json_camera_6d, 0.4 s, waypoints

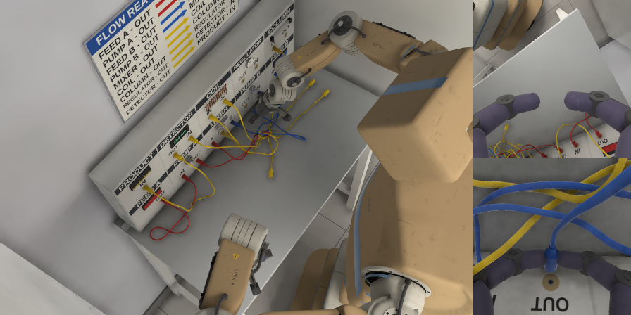R 68 -147 1652, -28 22 93, -61 71 -35, 7, tips 0 -13 130, 0 11 130. L 22 262 1187, 4 38 93, -94 32 -10, 22, tips 0 20 130, 0 -19 131. Base. Camera 1390, -9 -50 -86
{"right": {"position": [0.068, -0.147, 1.652], "rotation": [0.739, 0.670, 0.069, -0.610, 0.710, -0.352], "gripper": 0.007, "thumb": [0.000, -0.013, 0.130], "index": [0.000, 0.011, 0.130]}, "left": {"position": [0.022, 0.262, 1.187], "rotation": [0.336, 0.867, -0.367, -0.941, 0.323, -0.096], "gripper": 0.022, "thumb": [0.000, 0.020, 0.130], "index": [0.000, -0.019, 0.131]}, "base": [0.000, 0.000, 0.000]}

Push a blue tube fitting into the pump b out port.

{"right": {"position": [0.058, -0.155, 1.651], "rotation": [0.768, 0.640, 0.006, -0.595, 0.718, -0.361], "gripper": 0.000, "thumb": [0.000, -0.003, 0.124], "index": [0.000, -0.006, 0.120]}, "left": {"position": [0.022, 0.262, 1.187], "rotation": [0.336, 0.868, -0.367, -0.941, 0.323, -0.096], "gripper": 0.022, "thumb": [0.000, 0.020, 0.130], "index": [0.000, -0.019, 0.131]}, "base": [0.000, 0.000, 0.000]}
